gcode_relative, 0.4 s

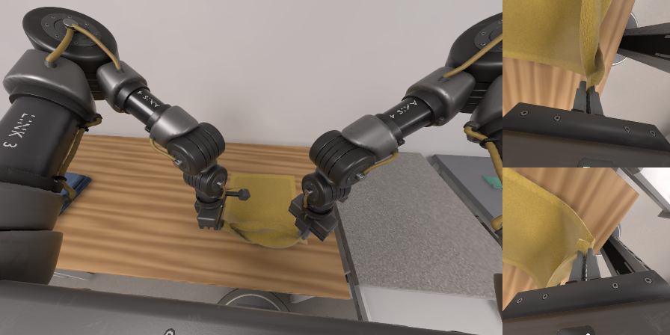R 326 -130 330, -11 0 -99, -73 -68 8, 4. L 332 128 329, -11 0 -99, -99 2 11, 3. Base. Head 5 48. Camera 128 7 827, 67 6 -74, 9 -100 0

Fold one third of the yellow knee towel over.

T1 G91 G1 X-1.1 Y-1.0 Z-22.3 A0.0 B-1.8 C0.1 S1.9
T2 G91 G1 X-1.3 Y0.0 Z-22.8 A0.2 B-1.8 C0.0 S0.0
